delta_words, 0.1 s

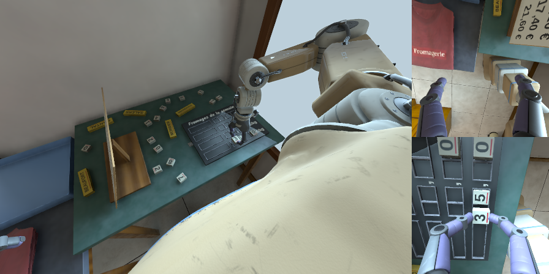R 140 520 373, 1 100 0, 49 0 -87, 25, tips 0 -20 145, 0 22 146. L -398 305 -55, 0 100 0, 76 0 64, 126, tips 0 75 146, 0 -74 147. Base. Head -40 54. Camera 1432, 0 81 59, 100 0 0

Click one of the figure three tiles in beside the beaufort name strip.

R left 2 up 1 near 1 close 15t500530484i500454472 L right 0 B500500500
